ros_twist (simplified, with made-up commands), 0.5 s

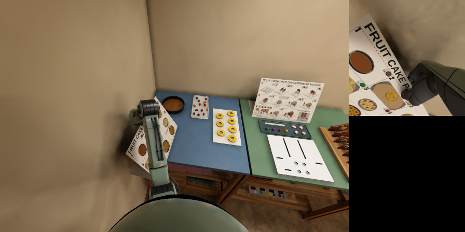R 648 210 247, 44 -23 -87, 16 97 -18, 0, tips 19 46 148, 28 62 150, 5 66 150, -16 70 145. Base. Camera 109 6 925, 67 5 -74, 7 -100 0

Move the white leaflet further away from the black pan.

twist: {linear: {x: 0.000, y: 0.000, z: 0.000}, angular: {x: 0.00, y: 0.00, z: 0.00}}
gripper: {position: 0.006}
thumb: {thumb_x: -0.003, thumb_y: -0.022, thumb_z: 0.004}
index: {index_x: 0.003, index_y: 0.018, index_z: 0.005}
middle: {middle_x: 0.000, middle_y: 0.014, middle_z: 0.003}
ring: {ring_x: 0.000, ring_y: 0.011, ring_z: 0.001}
cmd_vel: {linear: {x: 0.000, y: 0.000}, angular: {z: 0.000}}
